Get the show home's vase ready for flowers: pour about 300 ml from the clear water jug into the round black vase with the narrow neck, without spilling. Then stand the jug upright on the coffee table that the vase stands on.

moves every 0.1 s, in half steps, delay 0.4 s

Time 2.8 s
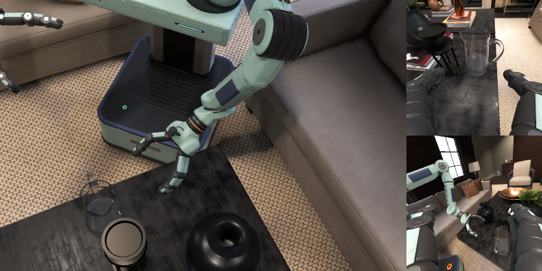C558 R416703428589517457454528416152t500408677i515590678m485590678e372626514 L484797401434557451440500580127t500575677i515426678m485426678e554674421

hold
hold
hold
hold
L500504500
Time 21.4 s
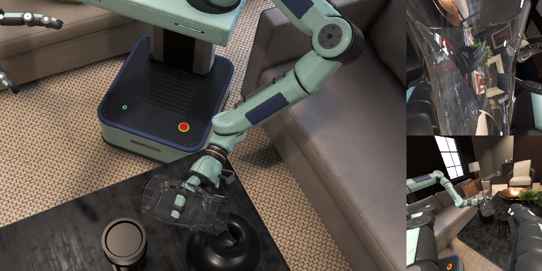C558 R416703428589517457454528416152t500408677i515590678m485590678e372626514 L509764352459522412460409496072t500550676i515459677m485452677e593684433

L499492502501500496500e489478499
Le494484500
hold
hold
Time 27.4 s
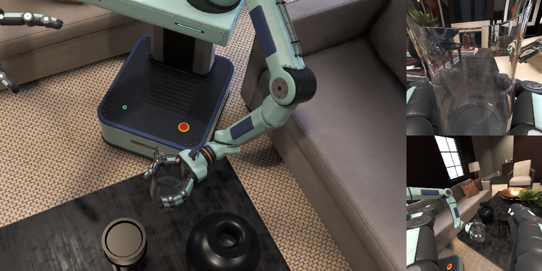C558 R416703428589517457454528416152t500408677i515590678m485590678e372626514 L490815395420508440440497580072t500551675i515460677m485452677e578728433

Lt500501500i500500499m500500499
Li500499500m500499500
Lt500499500
Lt500498500i500499500m500499500
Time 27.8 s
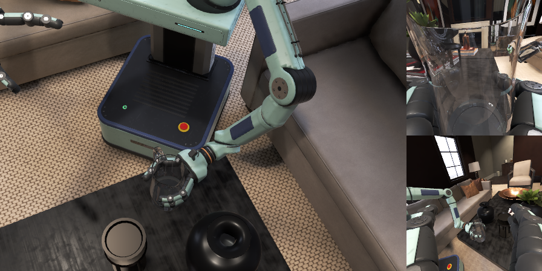C558 R416703428589517457454528416152t500408677i515590678m485590678e372626514 L490815395420508440440499580073t500552675i515460677m485452678e578729433

L499502498t500499500i500498500m500498500
Lt500503500i500492500m500494500
Lt500505501i500485501m500492501
Li500484501m500493501
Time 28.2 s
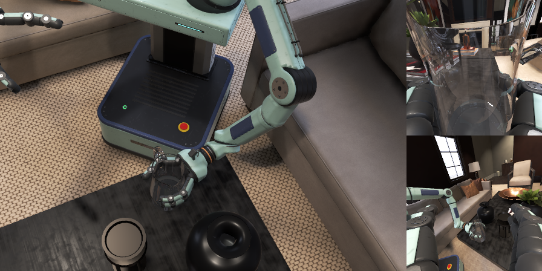C558 R416703428589517457454528416152t500408677i515590678m485590678e372626514 L490815395421508440439498580079t500555675i515458677m485450677e578729433

Lt500503502i500492501
Li500499500m500500501
Lt500499501i500502500m500502500
Lt500493500i500503500m500503500
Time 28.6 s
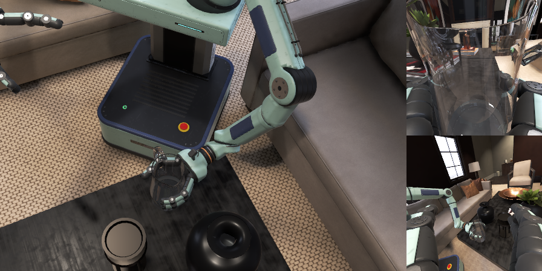C558 R416703428589517457454528416152t500408677i515590678m485590678e372626514 L490815395421508440439498580096t500560676i515443678m485442678e578728433

Lt500492499i500503500m500503500
Lm500503500
Li500503500m500505500
Lt500496500i500503500
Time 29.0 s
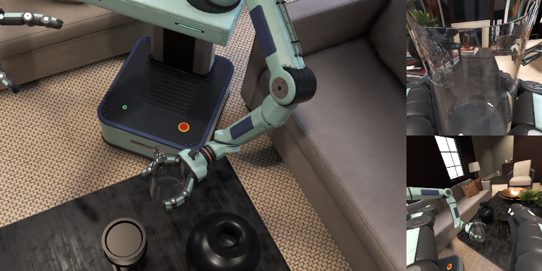C558 R416703428589517457454528416152t500408677i515590678m485590678e372626514 L490815395421509440440498580094t500560677i515444678m485443678e578728433

Lt500495500i500503500
Lt500496500
L502504499t500498500i500501500m500501500
L504508499498500501500t500501500i500499500m500501500
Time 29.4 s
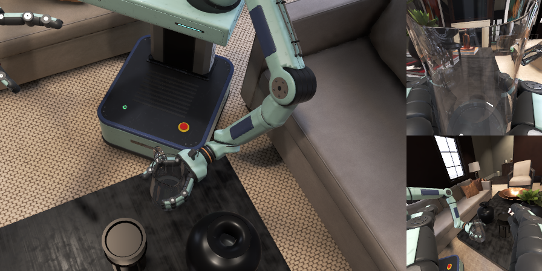C558 R416703428589517457454528416152t500408677i515590678m485590678e372626514 L490815395421509440439498580086t500555676i515447678m485446678e578728433

L504512501i500498500m500499500
L507510502498502501500t500501500
L509506504i500497500m500498500
L512504507t500501500m500498500
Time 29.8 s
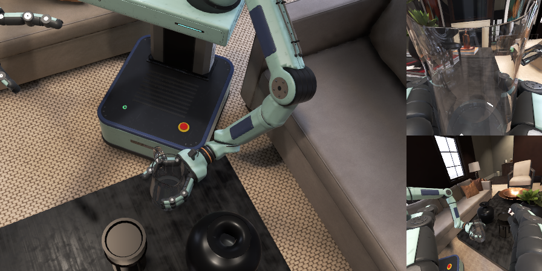C558 R416703428589517457454528416152t500408677i515590678m485590678e372626514 L490815395421508440439498579086t500556676i515449678m485447678e578729433

L515504508t500503500i500495500m500495500
L517504510t500507500i500492500m500492500
L520504511t500511500i500489500m500490500
L523502517t500515500i500488500m500489500
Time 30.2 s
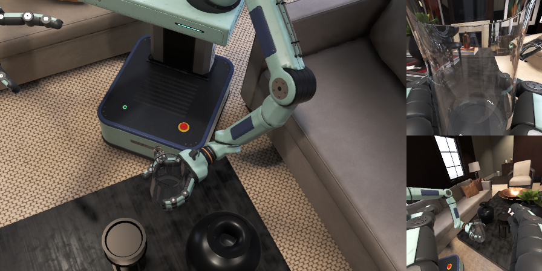C558 R416703428589517457454528416152t500408677i515590678m485590678e372626514 L491816396421508440440499580090t500558676i515446678m485445678e579729434

L529502521t500515499i500490500m500491500
L534504526t500504500
L544502532498502501500t500497500
L557500541
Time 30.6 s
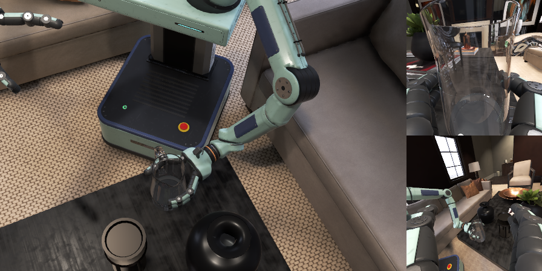C558 R416703428589517457454528416152t500408677i515590678m485590678e372626514 L495816398421508440440499580114t500571677i515435678m485434678e582729435

L565494549501500496500t500497500
L570482553507500488500
L567468550513500480500
L560460544520502474500
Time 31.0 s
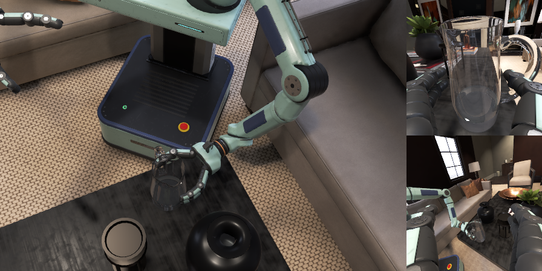C558 R416703428589517457454528416152t500408677i515590678m485590678e372626514 L504816405420508440440499580122t500574676i515429678m485429678e590729439

L547456535522502473500e503368472
L534458526518502476500
L522466519515500479500
L513476511510500485500
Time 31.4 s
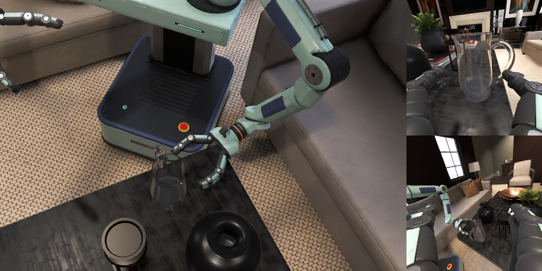C558 R416703428589517457454528416152t500408677i515590678m485590678e372626514 L518810416423524441440500580121t500573676i515429678m485429678e600712439

L506488507508500492500
L502496501503502497500
hold
hold
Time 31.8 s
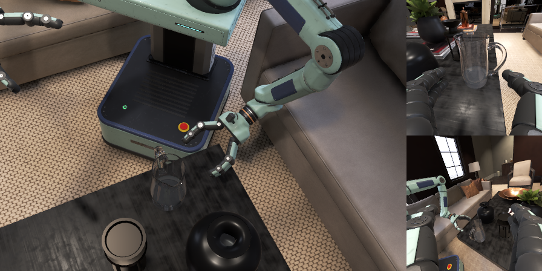C558 R416703428589517457454528416152t500408677i515590678m485590678e372626514 L524803421428542445440500580121t500573676i515429678m485429678e597693435

hold
hold
hold
L499504498
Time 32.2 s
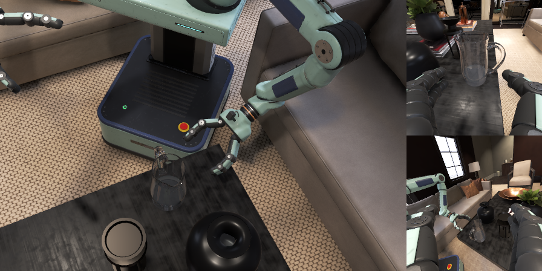C558 R416703428589517457454528416152t500408677i515590678m485590678e372626514 L525802421428544446440500580121t500573676i515429678m485429678e596690435

hold
hold
hold
hold
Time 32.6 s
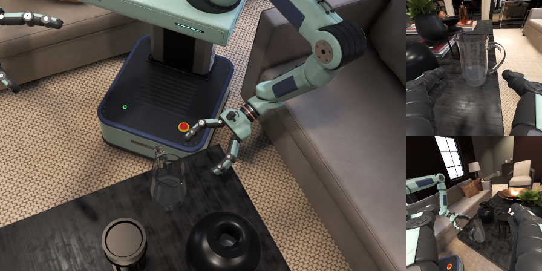C558 R416703428589517457454528416152t500408677i515590678m485590678e372626514 L525802421428544446440500580121t500573676i515429678m485429678e596690435

hold
hold
hold
hold
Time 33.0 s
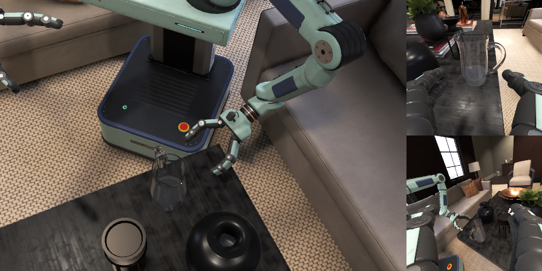C558 R416703428589517457454528416152t500408677i515590678m485590678e372626514 L524802421428544446440500580121t500573676i515429678m485429678e596691435

hold
hold
hold
hold
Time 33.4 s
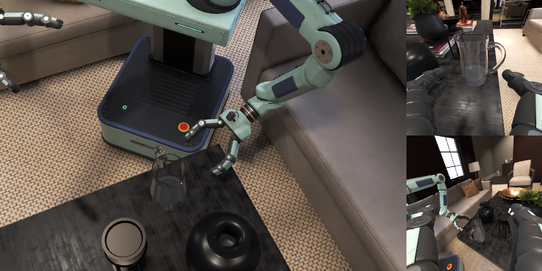C558 R416703428589517457454528416152t500408677i515590678m485590678e372626514 L524802421428544446440500580121t500573676i515429678m485429678e596691435

hold
hold
hold
hold
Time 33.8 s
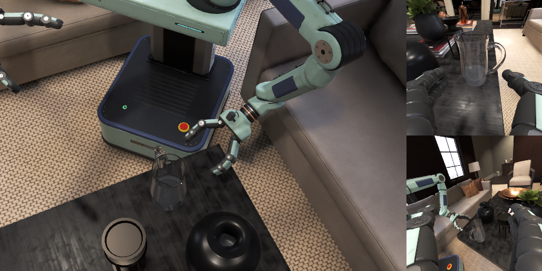C558 R416703428589517457454528416152t500408677i515590678m485590678e372626514 L524802421428544446440500580121t500573676i515429678m485429678e596691435

hold
hold
hold
hold
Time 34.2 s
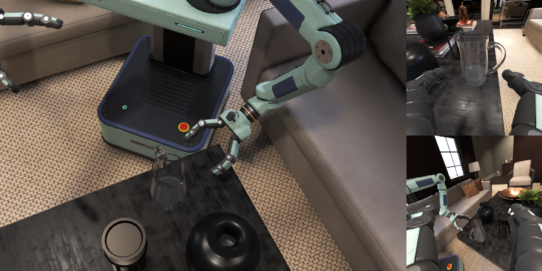C558 R416703428589517457454528416152t500408677i515590678m485590678e372626514 L524802421428544446440500580121t500573676i515429678m485429678e596691435

done
